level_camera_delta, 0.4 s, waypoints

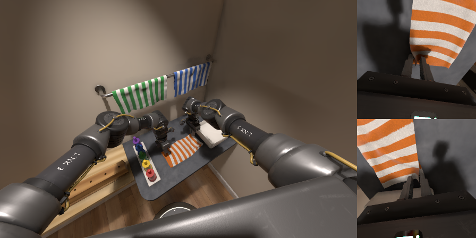R 104 742 509, 4 99 -14, -53 14 84, 18. L -91 743 373, 7 99 -12, 53 -14 -84, 18. Base. Head -11 49. Camera 772, 0 75 66, 100 0 0

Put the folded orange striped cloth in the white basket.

R500466496500504501503 L504476500500500500505 B500500500
